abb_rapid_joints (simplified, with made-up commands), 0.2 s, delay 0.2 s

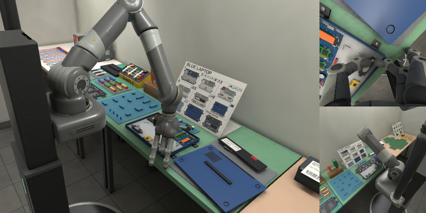R joints -20 49 -51 133 64 43 46, 396 -177 20, 0 -1 -100, -85 -53 0, 6, tips 0 -16 158, 30 95 176, 0 13 160, -30 108 170. Torso joints 784. Base. Camera -224 -868 737, 56 68 -47, 79 -61 5
MoveAbsJ [-19.6,49.0,-51.5,132.9,63.7,43.4,45.6], v10, fine, tool0;
g_MoveTo 5.9;
Set_thumb [0.0,-16.3,157.6];
Set_index [30.3,94.9,176.0];
Set_middle [0.0,13.0,160.0];
Set_ring [-30.3,107.7,170.5];
Set_torso [784.3];
Set_base [0.0,0.0,0.0];

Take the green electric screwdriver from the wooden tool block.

MoveAbsJ [-20.9,47.5,-53.4,133.2,60.8,44.2,47.4], v50, fine, tool0;
g_MoveTo 7.4;
Set_thumb [0.0,-16.3,157.8];
Set_index [30.3,118.0,162.0];
Set_middle [0.0,13.9,160.1];
Set_ring [-30.3,118.2,162.3];
